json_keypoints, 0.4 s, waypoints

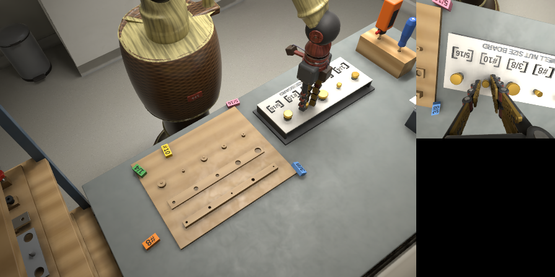R 503 265 72, 0 0 -100, -35 94 0, 26. Base. Camera 1026 -256 891, -55 19 -81, 45 89 -9
{"arm": {"points": [503.0, 264.6, 192.3, 510.5, 243.1, 72.3, 494.7, 285.9, 72.3]}, "base": [0.0, 0.0, 0.000]}

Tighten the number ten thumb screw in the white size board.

{"arm": {"points": [503.4, 264.2, 191.9, 525.3, 258.1, 71.8, 481.5, 271.1, 71.9]}, "base": [0.0, 0.1, 0.000]}
